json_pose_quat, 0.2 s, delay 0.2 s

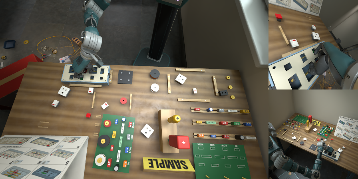R 599 -263 31, 1 -1 -100, 81 -58 2, 22, tips 16 21 107, 17 72 108, 7 45 63, -10 43 56, -22 42 51. Base. Camera 776 104 667, -30 -12 -95, -39 92 1
{"arm": {"position": [0.599, -0.263, 0.031], "rotation": [0.008, 0.890, 0.456, 0.002], "gripper": 0.022, "thumb": [0.016, 0.021, 0.107], "index": [0.017, 0.072, 0.108], "middle": [0.007, 0.045, 0.063], "ring": [-0.010, 0.043, 0.056], "little": [-0.022, 0.042, 0.051]}, "base": [0.000, 0.000, 0.000]}

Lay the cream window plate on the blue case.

{"arm": {"position": [0.598, -0.262, 0.048], "rotation": [0.007, 0.888, 0.459, 0.002], "index": [0.016, 0.073, 0.108], "middle": [0.007, 0.044, 0.066], "ring": [-0.010, 0.041, 0.058], "little": [-0.022, 0.041, 0.053]}}
